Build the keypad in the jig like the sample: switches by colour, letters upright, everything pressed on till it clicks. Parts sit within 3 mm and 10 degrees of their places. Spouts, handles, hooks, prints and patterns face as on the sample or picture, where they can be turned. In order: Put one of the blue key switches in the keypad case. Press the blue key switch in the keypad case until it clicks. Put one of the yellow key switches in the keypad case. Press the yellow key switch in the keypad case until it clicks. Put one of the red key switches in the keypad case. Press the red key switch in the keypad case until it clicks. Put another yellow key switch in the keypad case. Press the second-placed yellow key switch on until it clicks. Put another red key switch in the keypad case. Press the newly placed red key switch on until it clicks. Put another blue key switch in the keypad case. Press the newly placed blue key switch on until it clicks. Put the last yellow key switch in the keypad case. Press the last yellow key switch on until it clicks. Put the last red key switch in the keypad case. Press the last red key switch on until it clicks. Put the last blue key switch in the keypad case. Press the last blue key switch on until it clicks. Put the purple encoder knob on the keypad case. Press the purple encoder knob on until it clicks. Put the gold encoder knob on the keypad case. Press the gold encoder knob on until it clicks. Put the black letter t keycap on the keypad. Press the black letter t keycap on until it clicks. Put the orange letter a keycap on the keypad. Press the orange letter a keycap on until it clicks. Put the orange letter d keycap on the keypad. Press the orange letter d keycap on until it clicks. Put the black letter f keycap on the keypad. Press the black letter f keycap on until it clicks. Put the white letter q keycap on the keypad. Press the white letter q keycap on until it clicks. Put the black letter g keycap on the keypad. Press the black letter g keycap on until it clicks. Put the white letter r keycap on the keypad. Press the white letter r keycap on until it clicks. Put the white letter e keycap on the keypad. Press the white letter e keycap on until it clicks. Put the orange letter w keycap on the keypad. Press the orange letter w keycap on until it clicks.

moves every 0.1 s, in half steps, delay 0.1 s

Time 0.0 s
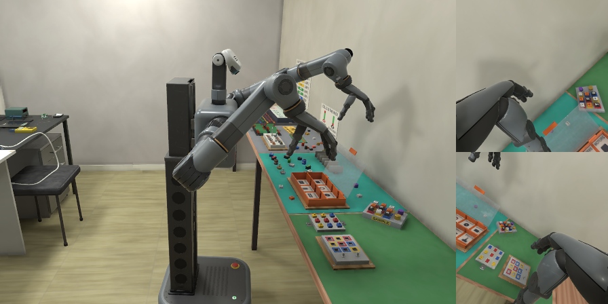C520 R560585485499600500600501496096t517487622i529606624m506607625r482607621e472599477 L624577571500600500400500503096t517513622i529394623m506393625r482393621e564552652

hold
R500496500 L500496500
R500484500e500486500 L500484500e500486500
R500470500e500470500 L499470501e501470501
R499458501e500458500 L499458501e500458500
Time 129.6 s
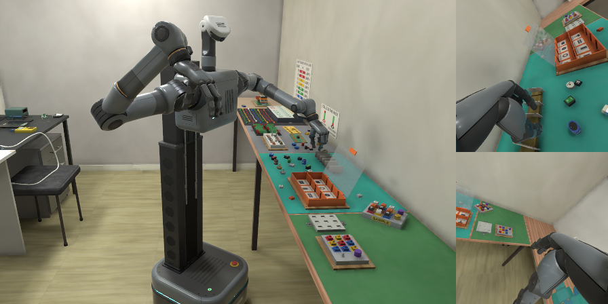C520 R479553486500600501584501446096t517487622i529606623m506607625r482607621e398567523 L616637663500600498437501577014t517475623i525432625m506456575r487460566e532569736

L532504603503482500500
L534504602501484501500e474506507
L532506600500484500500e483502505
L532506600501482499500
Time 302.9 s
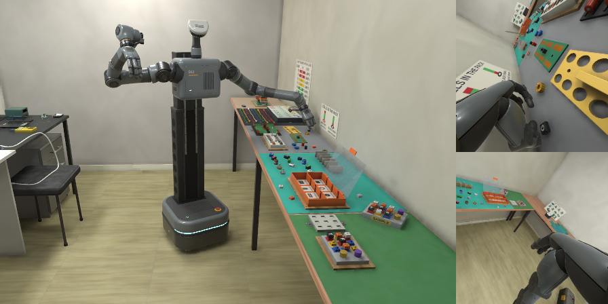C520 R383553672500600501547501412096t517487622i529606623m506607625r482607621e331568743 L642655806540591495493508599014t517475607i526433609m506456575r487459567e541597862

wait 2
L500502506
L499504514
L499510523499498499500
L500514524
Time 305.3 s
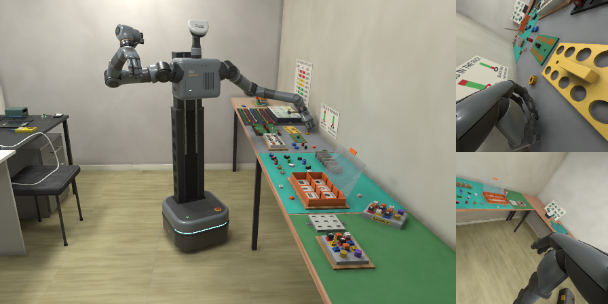C520 R383553672500600501547501412096t517487622i529606623m506607625r482607621e331568743 L642660811540592496491508599004t517470608i525442609m506456575r487459567e540598862

Lt500499499i500502499m500500499r500500499
Lt501497498i500503497m500500497r500500497
hold
Lt501495498i500505498m500500497r500500497
L500494500m500500497r500500497
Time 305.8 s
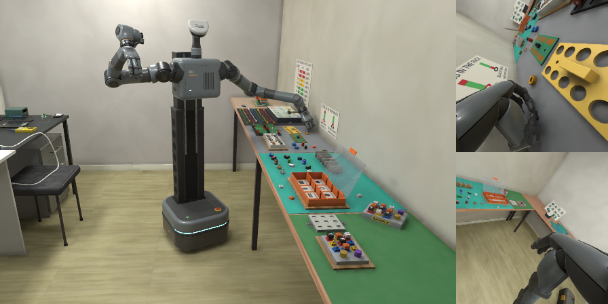C520 R383553672500600501547501412096t517487622i529606623m506607625r482607621e331568743 L642660811540592496491508599004t517470607i525442609m506456572r487459564e540598862

L499484499m500500497r500500497
L489472494500498500500m500500497r500500497
L478462488499496499500
L465456480499494499500m500500497r500499498
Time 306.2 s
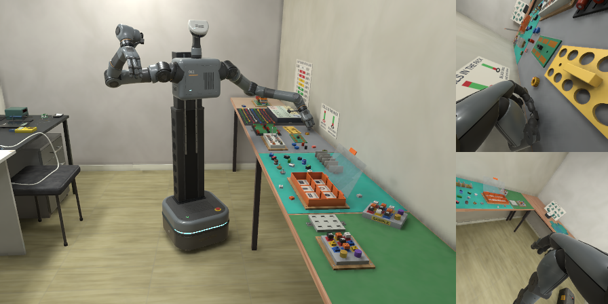C520 R383553672500600501547501412096t517487622i529606623m506607625r482607621e331568743 L640656810540592497490508599004t517470608i525443610m506456568r487459561e538596865

L456454475500490500500
L448458469500488500500
L439466463500488500500
L431474457500484500500m500499499r500499499
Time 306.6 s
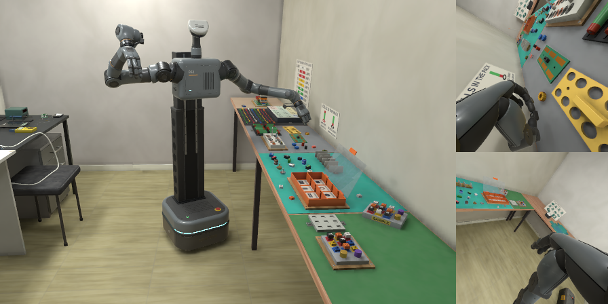C520 R383553672500600501547501412096t517487622i529606623m506607625r482607621e331568743 L630646805541591500482508598004t517470608i525443610m506456566r487458559e530594873

L426480451500482500500
L422482447499480499500
L419484444499480499500
L417484445500480500500
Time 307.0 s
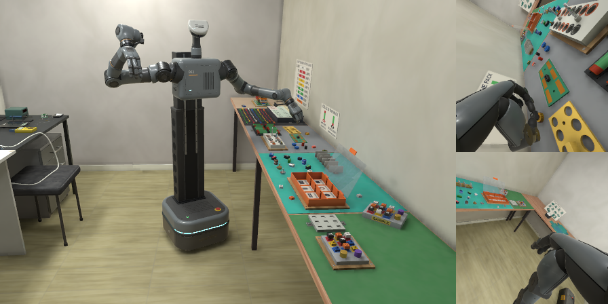C520 R383553672500600501547501412096t517487622i529606623m506607625r482607621e331568743 L613642794541591505469509595004t517470608i525443610m506455565r487458558e519601874

L422484447500478500500e455554471
L424486450500480500500e460552466
L430486453500482500500e469542469
L449490465500486500500
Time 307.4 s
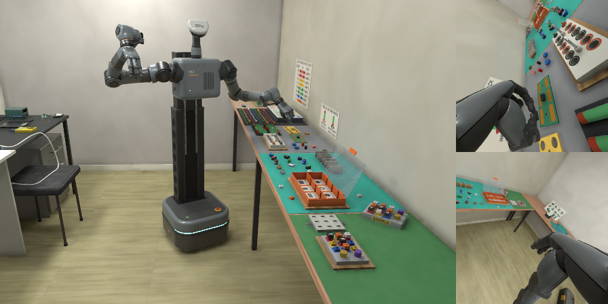C520 R383553672500600501547501412096t517487622i529606623m506607625r482607621e331568743 L596638783539591511455509589004t517470608i525443610m506455565r487458558e511611867

L470494479500492500500
L486498491
hold
hold
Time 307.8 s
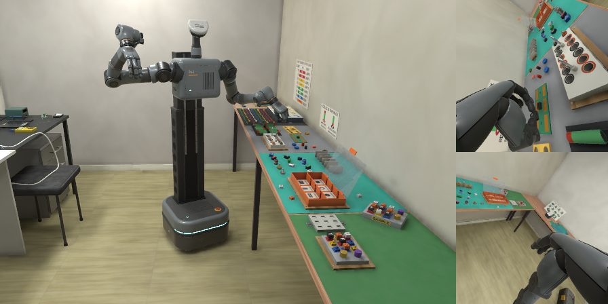C520 R383553672500600501547501412096t517487622i529606623m506607625r482607621e331568743 L589637779539591513450509586004t517470608i525443610m506455565r487458558e509613865

hold
L500500500
B503500499
B508500496
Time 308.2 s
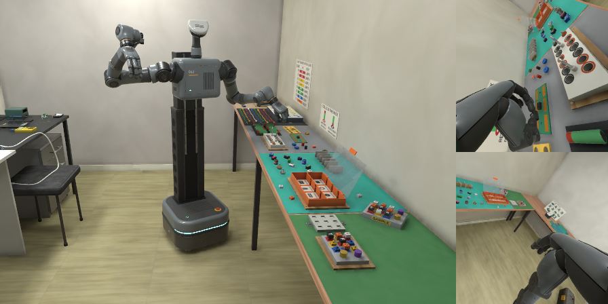C520 R383553672500600501547501412096t517487622i529606623m506607625r482607621e331568743 L589637779539591513451509586004t517470608i525443610m506455565r487458558e509613865

B513500493
B518500490
B524500487
B530500484
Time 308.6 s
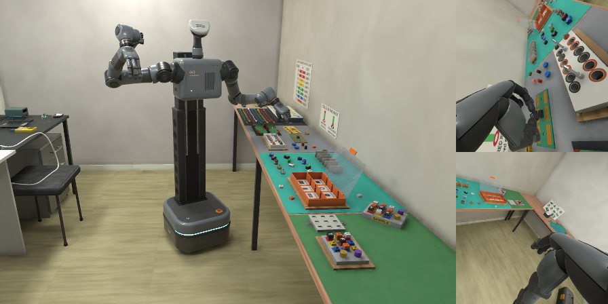C520 R383553667500600501545500411096t517487622i529606623m506607625r482607621e333568739 L592637768539591512453509588004t517470608i525443610m506455565r487458558e515613856

B534499482
B539499480
L500500497 B543499479
B548499478
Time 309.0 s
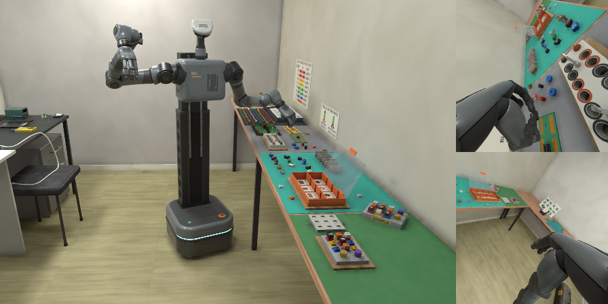C520 R383553658500600501540500408096t517487622i529606623m506607625r482607621e336568734 L597637748540591510458509590004t517470608i525443610m506455565r487458558e522613842

B552499475
B556499473
B559498471
R499500499 B562498468
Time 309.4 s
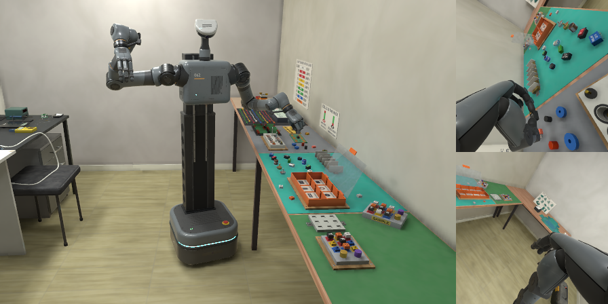C520 R382553639500600501532501405096t517487622i529606623m506607625r482607621e342568718 L603637709540591506466509594004t517470608i525443610m506455565r487458558e538613808

R497500500 L499500499 B565498468
B567498468
B569498467
B571497465
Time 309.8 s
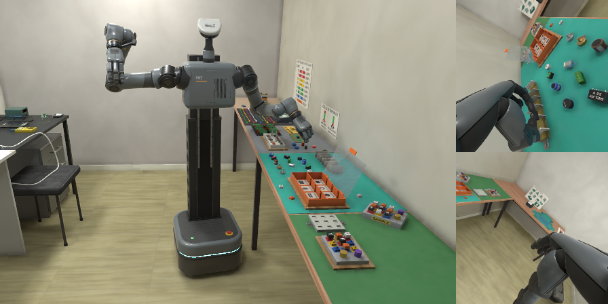C520 R378553622500600501523501403096t517487622i529606623m506607625r482607621e345568706 L605637673541591503474509596004t517470608i525443610m506455565r487458558e548613781

B572497465
B573497465
B574498466
B573497465
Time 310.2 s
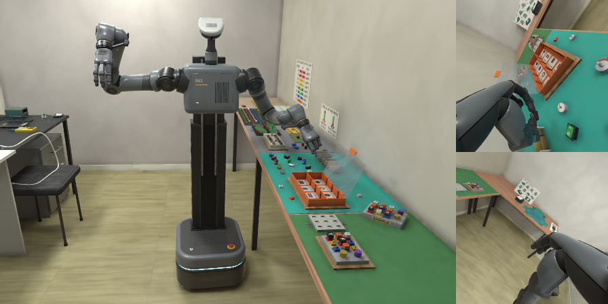C520 R372553602500600501512501401096t517487622i529606623m506607625r482607621e348568689 L603637626541591498485509598004t517470608i525443610m506455565r487458558e558613741

B573497464
B572497465
B571498468
B569498468
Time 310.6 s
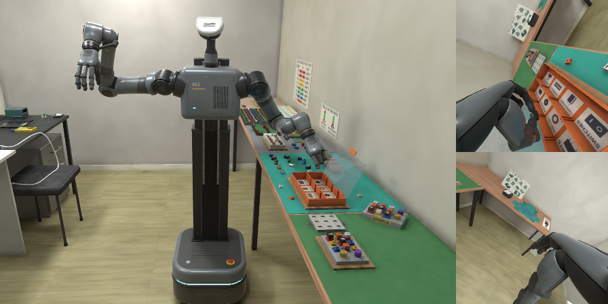C520 R364553581500600501501501400096t517487622i529606623m506607625r482607621e350568671 L596637580540591494496509600004t517470608i525443610m506455565r487458558e564613699

B567498467
L500500500 B565497467
B562498469
B559498472
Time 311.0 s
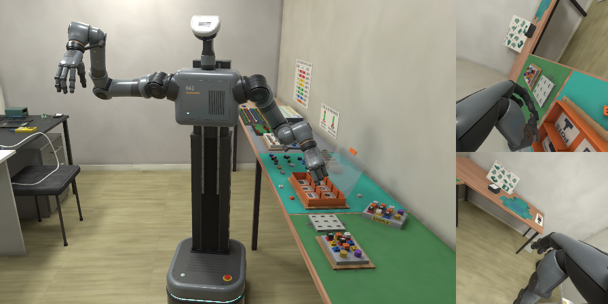C520 R354553564500600501491501400096t517487622i529606623m506607625r482607621e350568654 L585637539539591489506509599004t517470608i525443610m506455565r487458558e565613660

B555498475
B551498475
B547499478
B543499481
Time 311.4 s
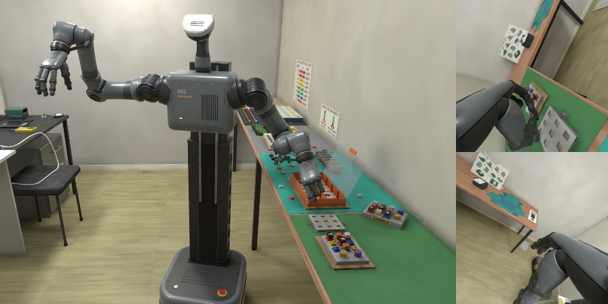C520 R345553550500600501483501401096t517487622i529606623m506607625r482607621e348568640 L573637507538591486514509599004t517470608i525443610m506455565r487458558e563613628

B539499482
R501500501 L501500501t500496499 B534499483
R501500501 B529499487
L501498504 B524499490
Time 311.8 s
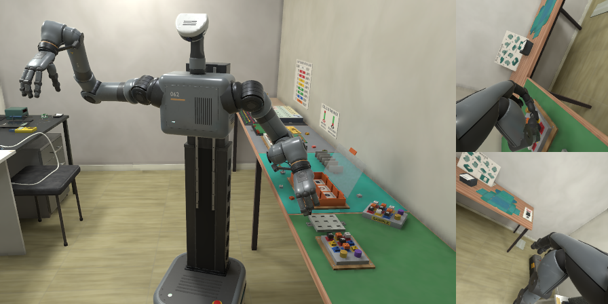C520 R337554540501600501477501403096t517487622i529606623m506607625r482607621e345568629 L562637483538591484520509598004t517470608i525443609m506455565r487458558e560613601

B518499492
B513499495
B508499497
hold
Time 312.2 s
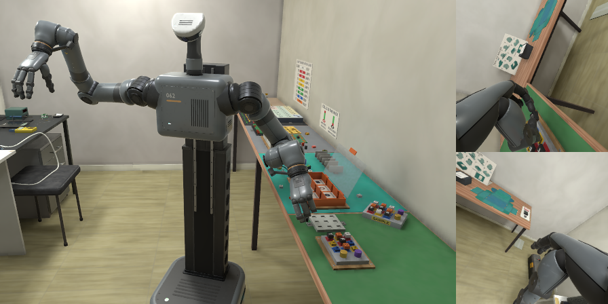C520 R335554537501600501475501403096t517487622i529606623m506607625r482607621e344568625 L559637476537591484522509597004t517470608i525443609m506455565r487458558e558613594

hold
hold
hold
hold
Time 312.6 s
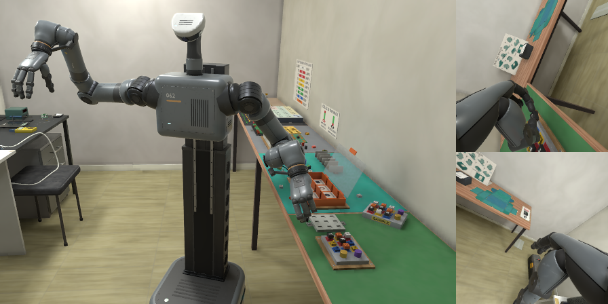C520 R335553537500600500476501403096t517487622i529606623m506607625r482607621e344568624 L559637476537591483522509597004t517470608i525443609m506455565r487458558e558613594

hold
hold
hold
hold
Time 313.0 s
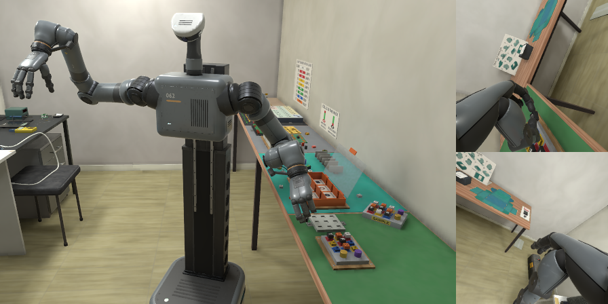C520 R335553537500600501475501403096t517487622i529606623m506607625r482607621e345568625 L559637476537591483522509597004t517470608i525443609m506455565r487458558e558613594

hold
L509502495500496500500 B500500500
L520504490499490501500
L539510480496478501500
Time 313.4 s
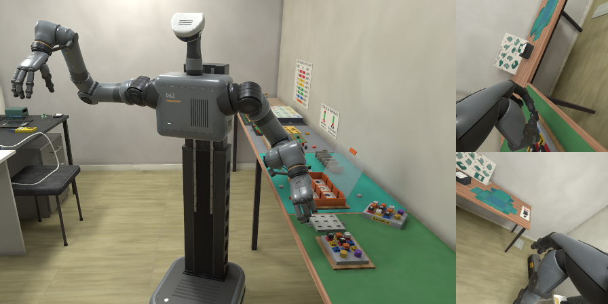C520 R335553537501600500475501403096t517487622i529606623m506607625r482607621e345568625 L560637475538591484520509598004t517470608i525443609m506455565r487458558e558613593

L555516471496468501500
L565522465494462500500
L570526463494460500500
L561528469494466500500
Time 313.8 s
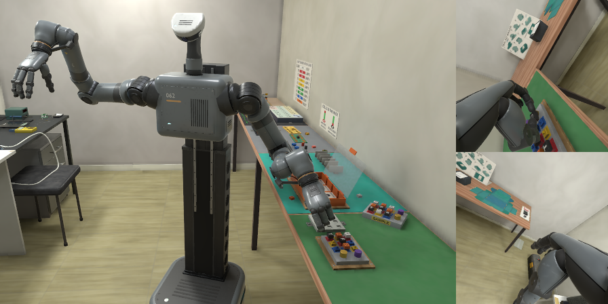C520 R335553537500600500475501403096t517487622i529606623m506607625r482607621e345568625 L575642468540591492492513599004t517470608i525443609m506455565r487458558e553621583

L548528475494474500500
L532524484496482498500
L514522492499490499500
L506516497
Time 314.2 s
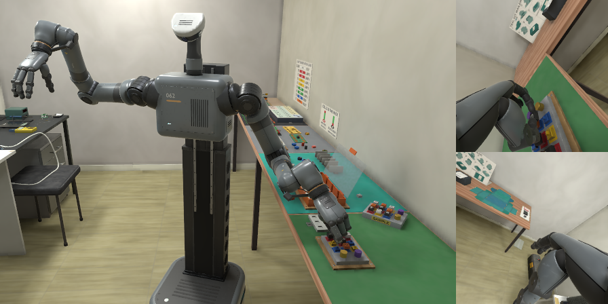C520 R335553537500600500475501403096t517487622i529606623m506607625r482607621e345568625 L582647464541591495478515596004t517470608i525443609m506455565r487458558e551623578

L501510499
hold
hold
hold
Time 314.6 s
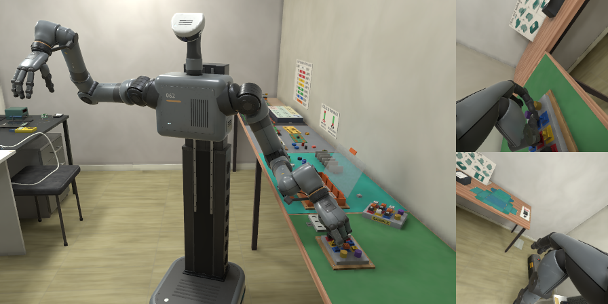C520 R335553537500600500475501403096t517487622i529606623m506607625r482607621e345568625 L582649464541591495478515596004t517470608i525443609m506455565r487458558e550624577

L501504499500496500500t501495498
L503508497500494500500
L502512496500494500500
L500516497
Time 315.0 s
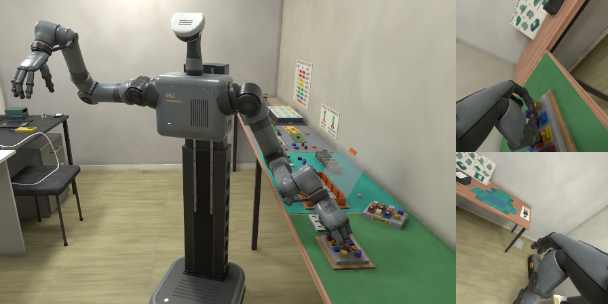C520 R335553537500600501475501403096t517487622i529606623m506607625r482607621e345568625 L582650463541591496475515596004t517470608i525443609m506455565r487458558e549624577

L500512500499498499500
L501508501
hold
L501504499
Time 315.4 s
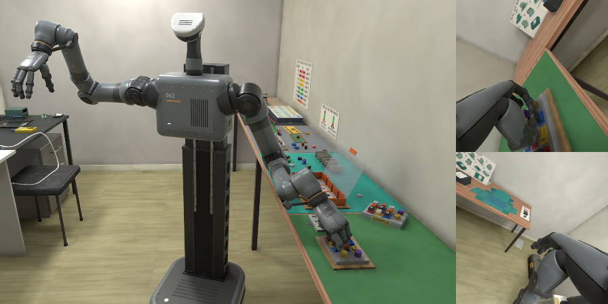C520 R335553537501600500475501403096t517487622i529606623m506607625r482607621e345568625 L582652463542591496474516595004t517470608i525443609m506455565r487458558e548625576

hold
hold
hold
L500502500501500501500t501496499i500504498
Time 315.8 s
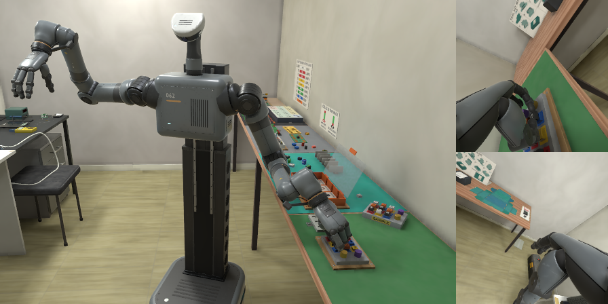C520 R335553537501600500475501403096t517487622i529606623m506607625r482607621e345568625 L582652463542591497474516595005t517470608i525443609m506455565r487458558e548625576

L500500500t500499500i500501500
Lt500501500i500499500
Lt500502500i500498500
Lt500503500i500497500
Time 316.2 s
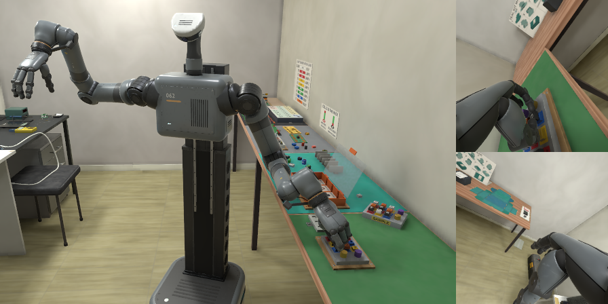C520 R335553537500600501475501403096t517487622i529606623m506607625r482607621e345568625 L582652463541591497474515595005t517471608i525443609m506455565r487458558e548625576

Lt500503500i500497500
Lt500503500i500497500
L501500499503500500500t500501500
L501498499t500499500i500498500
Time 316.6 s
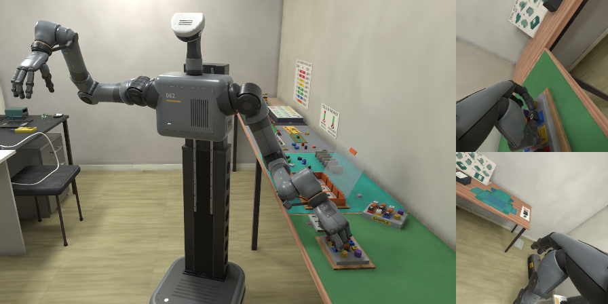C520 R335553537500600500475501403096t517487622i529606623m506607625r482607621e345568625 L582652463541591497474515595010t517474608i525439609m506455565r487458558e548625576

L501494499504500502500i500498500
L503490500507498513500
L503488500508496520500t500499500i500497500m500501503r500501502
L500490500507498513500i500498500m500501505r500501505
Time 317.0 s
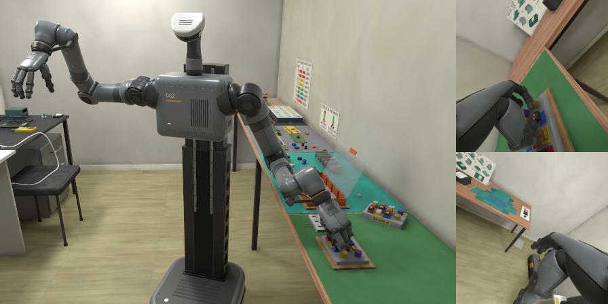C520 R335553537500600501475501403096t517487622i529606623m506607625r482607621e345568625 L583651463536593502472509596010t517473608i525438609m506455565r487458558e550625574

L500494500503500506500m500500506r500501505
Lt500499500m500500506r500501505
L500500500m500500505r500501504
L500500503501500501500
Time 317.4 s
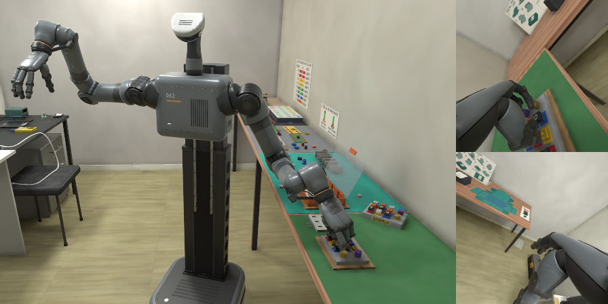C520 R335553537500600501475501403096t517487622i529606623m506607625r482607621e345568625 L583650463531595503471506596010t517472608i526436609m506456572r487459564e551624572

L500498511505498512500
L500494521509498522500r500500501
L500494527510498526500
L499498528512496527500
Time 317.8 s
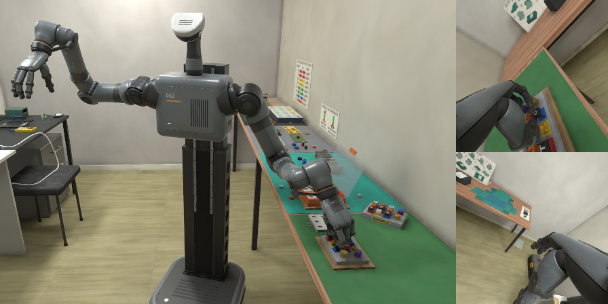C520 R335553537501600501475501403096t517487622i529606623m506607625r482607621e345568625 L582649467521597508470498595009t517472608i526436609m506456575r487460566e552624572

L500502527513496526500
L499504523512498525500
L501506513508498520500
L501510504505498514500
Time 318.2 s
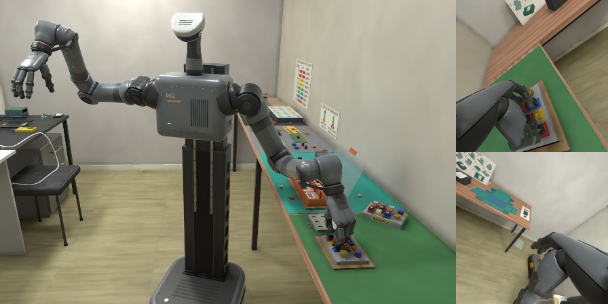C520 R335553537500600501475501403096t517487622i529606623m506607625r482607621e345568625 L581650472502599517470484594009t517472608i526436609m506456575r487460567e553623571

L501520499
L500532500
L500540503503500500500
L500548506
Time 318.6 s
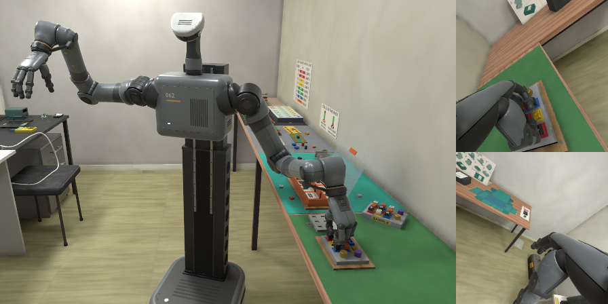C520 R334554538501600500475500403096t517487622i529606623m506607625r482607621e345568625 L581651472498599516470484594008t517472608i525438607m506456575r487460567e553623570

L500548506
L500542506i500495504
L501524507i500494505
L501504507i500493506
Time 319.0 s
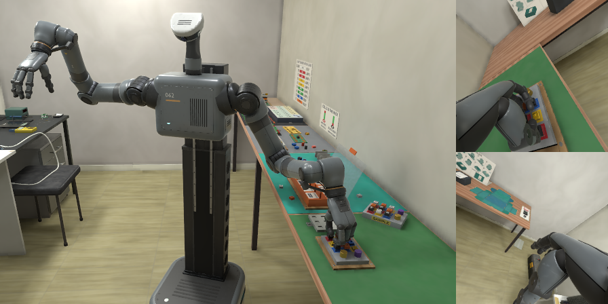C520 R334554538501600500475500403096t517487622i529606623m506607625r482607621e345568625 L581651472498599514470486594007t517471608i525439607m506456575r487460567e552624570

L500496506504500502500
L501490501494500500500
L508486500483500496500
L517488501476500495500i500500499
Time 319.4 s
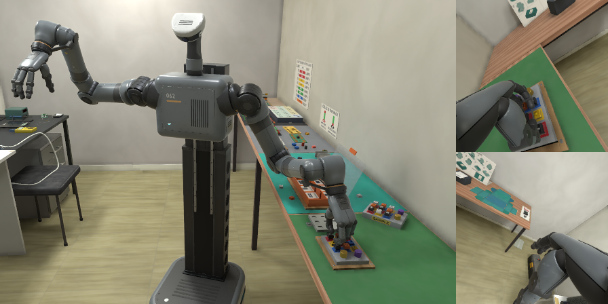C520 R335553537500600501475501403096t517487622i529606623m506607625r482607621e345568625 L582650472498599512470488595010t517471608i526433611m506456575r487460567e552624572

L513494502483500496500i500502498
Li500503498
hold
L501502499
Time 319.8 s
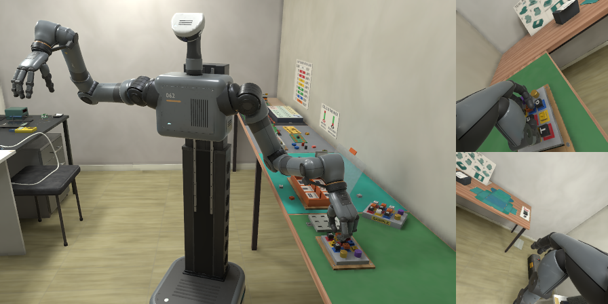C520 R335553537500600500475501403096t517487622i529606623m506607625r482607621e345568625 L584648472500600502470498595009t517472608i526435609m506456575r487460567e549625576

R500500500
R499490501e500490500 L501490501e504488504
R500474500e500474500 L501472501e504470504
R500458500e500460500 L500458500e501460501
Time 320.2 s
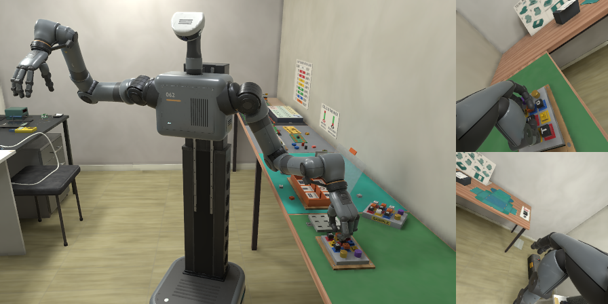C520 R335551537501600500475501403096t517487622i529606623m506607625r482607621e344565625 L584646472500600502470498595009t517472608i525436609m506456575r487460567e550621576

R501452501e499456499 L500454500e500458500
R500454500e499456499 L500454500e501458499
R500462500e501460501 L500462500e500460500
R500476500e504472504 L500476500e497468503
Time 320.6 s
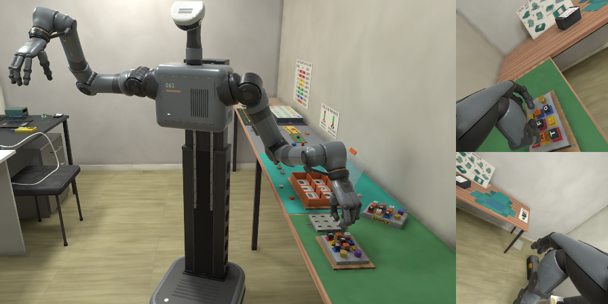C520 R335541537501600501475501403096t517487622i529606623m506607625r482607621e344555624 L584636472500600502470498595009t517472608i525436609m506456575r487460567e550612576

hold
hold
hold
hold
